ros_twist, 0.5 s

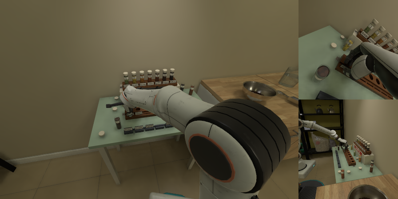R 570 372 53, 8 2 -100, 94 32 8, 19, tips 21 48 176, 33 88 178, 9 89 178, -14 58 87, -31 57 78. Base. Head 7 38. Camera 26 169 614, 78 10 -62, 13 -99 0

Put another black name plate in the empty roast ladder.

twist: {linear: {x: -0.074, y: -0.016, z: 0.084}, angular: {x: 0.00, y: 0.02, z: -0.02}}
gripper: {position: 0.017}
thumb: {thumb_x: 0.000, thumb_y: 0.000, thumb_z: 0.000}
index: {index_x: 0.001, index_y: -0.009, index_z: 0.000}
middle: {middle_x: 0.000, middle_y: -0.005, middle_z: 0.001}
ring: {ring_x: 0.000, ring_y: 0.000, ring_z: 0.010}
little: {little_x: 0.001, little_y: -0.001, little_z: 0.010}
cmd_vel: {linear: {x: 0.000, y: 0.000}, angular: {z: 0.000}}
head: {pan: 0.00, tilt: 0.00}
